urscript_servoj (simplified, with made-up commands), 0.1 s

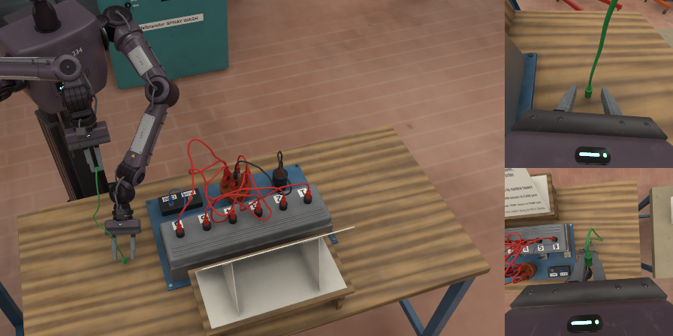R joints 145 25 -123 102 -76 26 2, 525 -160 432, 32 -14 -94, -42 -91 -1, 12. L joints 72 -3 -126 65 -4 -27 -69, 568 -179 30, 60 -50 -63, -63 -77 2, 46. Torso joints 802. Base. Camera 1548 -531 1590, -47 45 -76, 68 73 1
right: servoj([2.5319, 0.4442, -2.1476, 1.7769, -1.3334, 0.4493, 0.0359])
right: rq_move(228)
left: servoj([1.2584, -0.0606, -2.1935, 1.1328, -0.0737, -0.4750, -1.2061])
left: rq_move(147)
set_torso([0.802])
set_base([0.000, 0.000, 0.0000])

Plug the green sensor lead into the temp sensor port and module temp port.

right: rq_move(255)
left: servoj([1.2415, -0.0812, -2.1945, 1.0870, -0.0739, -0.4550, -1.2085])
